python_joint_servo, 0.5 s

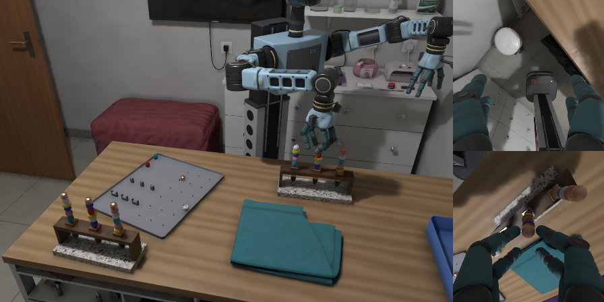R joints 104 52 -94 80 -83 98 -159, 536 -322 1045, -1 0 -100, 99 11 -1, 20, tips 18 -18 131, 19 18 131, -19 18 131, -19 -18 131. L joints 114 27 -95 63 -74 104 -54, 562 185 1139, 0 0 -100, 0 -100 0, 112, tips 19 66 131, 19 -66 131, -19 -66 131, -19 66 131. Torso joints 691. Base. Camera 1245 -1132 1657, -72 47 -52, 55 84 0
right.servo_j([1.809, 0.916, -1.644, 1.399, -1.448, 1.714, -2.769])
right.gripper.move(0.020)
right.move_thumb(0.018, -0.018, 0.131)
right.move_index(0.019, 0.018, 0.131)
right.move_middle(-0.019, 0.018, 0.131)
right.move_ring(-0.019, -0.018, 0.131)
left.servo_j([1.982, 0.475, -1.666, 1.091, -1.289, 1.820, -0.936])
left.gripper.move(0.112)
left.move_thumb(0.019, 0.066, 0.131)
left.move_index(0.019, -0.066, 0.131)
left.move_middle(-0.019, -0.066, 0.131)
left.move_ring(-0.019, 0.066, 0.131)
torso.move(0.691)
base.move(0.000, 0.000, 0.000)

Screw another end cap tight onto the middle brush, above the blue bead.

right.servo_j([1.807, 0.913, -1.642, 1.396, -1.450, 1.715, -2.811])
right.gripper.move(0.012)
right.move_thumb(0.018, -0.014, 0.131)
right.move_index(0.019, 0.013, 0.131)
right.move_middle(-0.019, 0.014, 0.131)
right.move_ring(-0.019, -0.013, 0.131)
